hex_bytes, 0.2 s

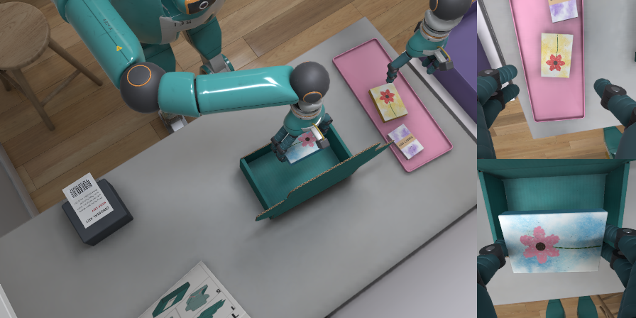R 154 951 332, 8 99 -14, -87 0 -49, 95, tips 0 -59 145, 12 54 146, -12 53 147. L 423 951 512, 3 99 -11, -94 0 -33, 83, tips 0 51 145, 12 -50 146, -12 -50 146. Base. Camera 1948, 1 96 29, 100 -1 0

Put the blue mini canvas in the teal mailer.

7C87FA92C7F87EA7FF5DB8008008008008008008008008007D580093A800800800558800800800800800800800800800800800800
